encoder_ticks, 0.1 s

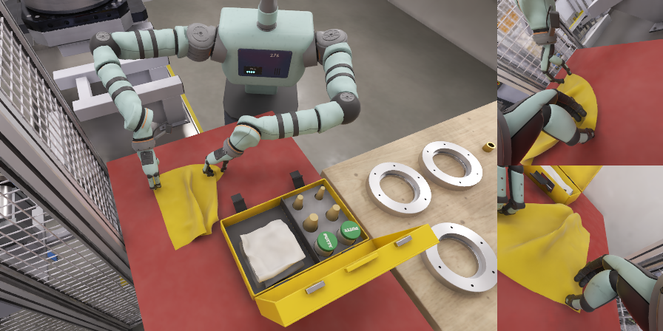R joints 80 89 -77 110 -119 50 -157, 545 -322 13, 0 0 -100, 97 24 0, 25, tips 12 21 105, 18 58 105, 3 58 105. L joints 98 25 -79 84 100 -55 24, 495 -138 13, 0 -1 -100, -31 95 0, 23, tips 12 -22 105, 18 -57 105, 3 -57 105. Torso joints 194. Base. Camera 1039 -32 792, -59 0 -81, -5 100 3
2953,3066,1175,3299,690,2615,261,25,12,21,105,18,58,105,3,58,105,3168,2337,1154,3005,3181,1420,2317,23,12,-22,105,18,-57,105,3,-57,105,194,0,0,2048

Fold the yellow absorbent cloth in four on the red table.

2950,3065,1174,3297,689,2610,263,17,12,26,105,18,55,105,3,54,105,3167,2335,1154,3002,3182,1419,2314,14,12,-27,105,18,-52,105,3,-53,105,194,0,0,2048
